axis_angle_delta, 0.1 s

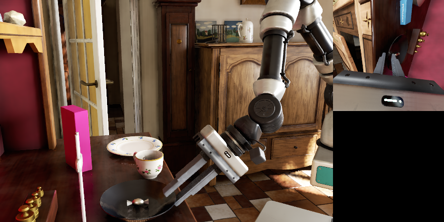R 330 506 31, 58 49 -65, 50 42 76, 22. Camera 13 1019 372, 53 -82 -24, -84 -54 -1

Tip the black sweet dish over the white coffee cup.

gripper: 0.0
